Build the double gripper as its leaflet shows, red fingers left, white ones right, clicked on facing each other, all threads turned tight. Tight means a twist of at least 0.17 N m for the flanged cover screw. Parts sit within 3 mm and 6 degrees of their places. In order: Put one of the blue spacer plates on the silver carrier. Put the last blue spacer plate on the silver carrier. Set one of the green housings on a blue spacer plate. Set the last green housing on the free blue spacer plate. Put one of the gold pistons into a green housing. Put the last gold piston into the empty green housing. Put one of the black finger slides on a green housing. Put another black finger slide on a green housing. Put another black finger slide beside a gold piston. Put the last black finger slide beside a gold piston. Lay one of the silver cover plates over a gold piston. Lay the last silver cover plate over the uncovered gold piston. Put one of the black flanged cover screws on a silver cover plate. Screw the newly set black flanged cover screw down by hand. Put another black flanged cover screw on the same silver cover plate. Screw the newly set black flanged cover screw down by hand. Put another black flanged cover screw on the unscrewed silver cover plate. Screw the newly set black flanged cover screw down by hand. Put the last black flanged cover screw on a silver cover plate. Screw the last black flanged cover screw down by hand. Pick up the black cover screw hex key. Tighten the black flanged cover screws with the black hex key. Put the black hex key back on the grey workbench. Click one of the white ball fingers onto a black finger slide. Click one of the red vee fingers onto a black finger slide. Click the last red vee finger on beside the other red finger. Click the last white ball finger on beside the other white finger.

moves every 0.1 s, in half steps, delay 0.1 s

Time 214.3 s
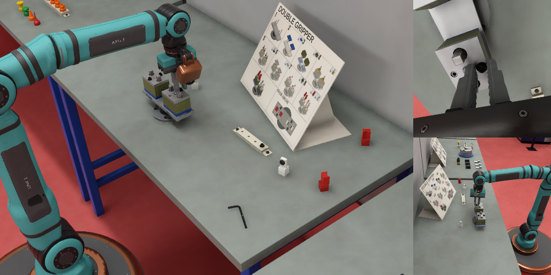C539 R458753630500600500583500556015

R499498499501350499500
R499498498502350499500
R497498499502350499500
R498498498500350500500
R498498498500350500500
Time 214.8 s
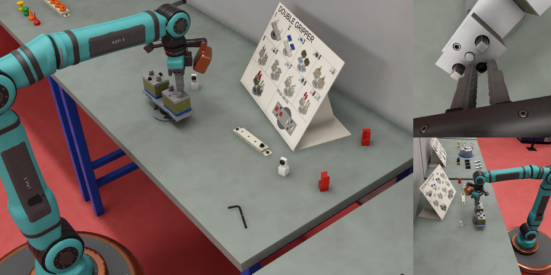C539 R458753630500600500493500600015

R499498498500348500500
R498496499500348500500
R498496499500350500500
R499498498500350500500
R499498498500350500500
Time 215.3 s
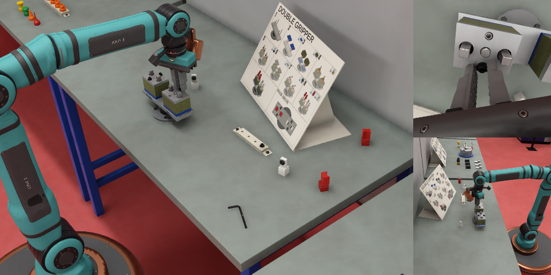C539 R457753630500600500410500543015

R500498498500350500500
R498498500500350500500
R498498500500350500500
R498498499500350500500
R498498499500350500500
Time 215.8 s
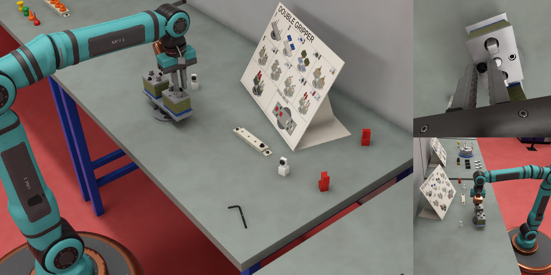C539 R457753630500600500417500444015

R499498499500370500500
R499498498500414500500
hold
hold
hold
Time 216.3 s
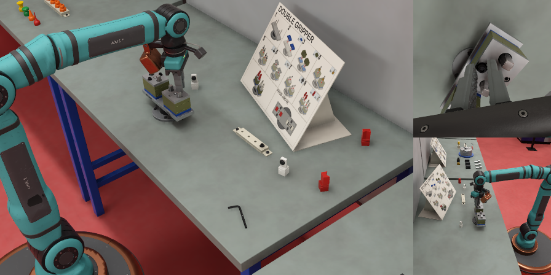C539 R457753630500600500482501402015

hold
R498498500500546500485
R498498500500594500500
R500498500500634500500
R499498498500646500500
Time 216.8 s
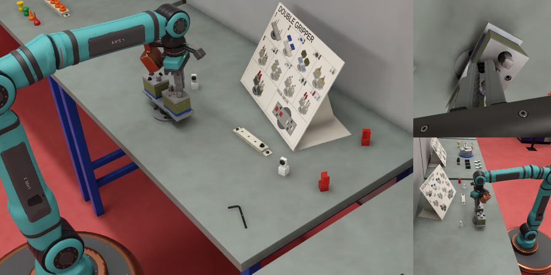C539 R457753630500600500465500406008

R499500498500650500500
R499500499500650500500
R498500499500650500500
R498498499501650498500
R498498500500650498500
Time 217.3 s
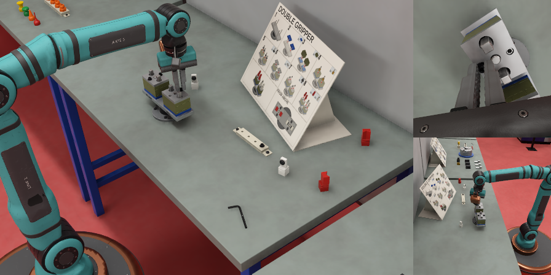C539 R457753630500600499402500482008

R500498500502650498500
R500498500502650500500
R499498498502650499500
R499498498500650500500
R498498499498650499500
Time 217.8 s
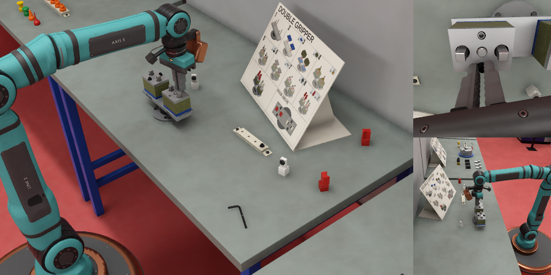C539 R457753630499600500435499576008

R500498500498650499500
R500498500498650499500
R500498500500650500500
R500498498500650500500
R499498498499650498500
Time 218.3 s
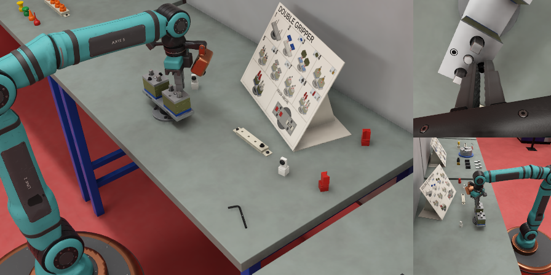C539 R457753630500600500533500594008

R499498498500652500500
R499498499500650500500
R498498499500650500500
R498498499500650500500
R500498498500650500500
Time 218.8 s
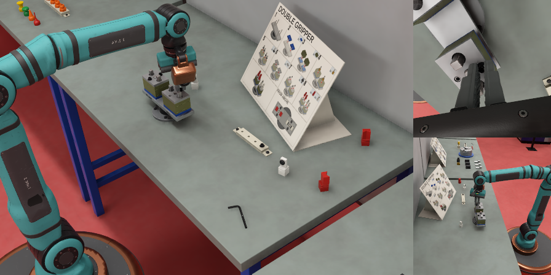C539 R457753630500600500598500518008

R500498498500648500500
R500498498500614500500
R499498498500564500510
R499498498500490500507
R499498498500424500500
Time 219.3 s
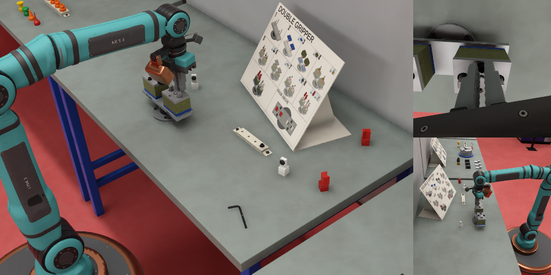C539 R457753630500600500576500435017

R499498498500378500500
R497498499500356500500
R497498499500350500500
R498498500500350500500
R498498498500350500500
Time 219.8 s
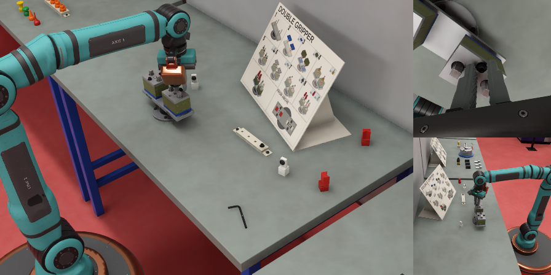C539 R458753630500600500600500502015

R498498500500350500500
R498498499500350500500
R498496499501350498500
R499496498502350499500
R499496498502350499500
